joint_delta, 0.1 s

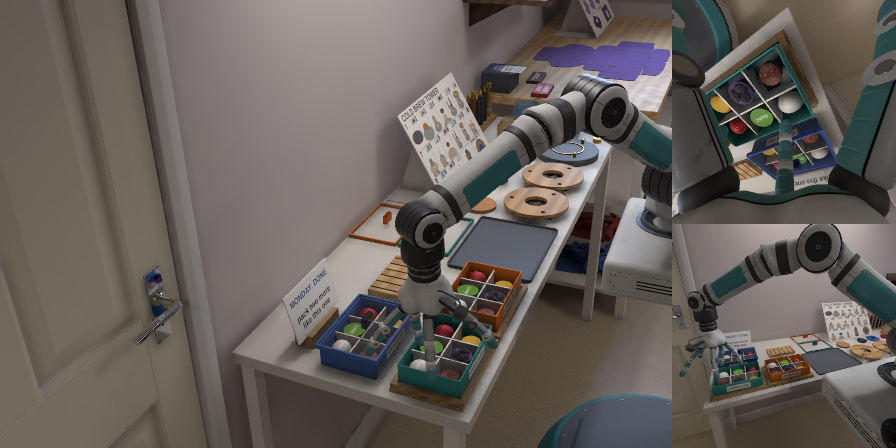R joints -56 44 70 2 69 50, 418 540 113, -5 -3 -100, 99 9 -6, 158, tips 0 -119 127, 112 -36 129, 69 95 129, -12 22 155, -87 -28 146. Torso joints 584. Base. Camera -2 1631 988, 43 -77 -47, -89 -46 -6

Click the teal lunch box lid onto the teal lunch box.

R489494516484462417499i500500500m500500500r500500500l501500500 B500500500
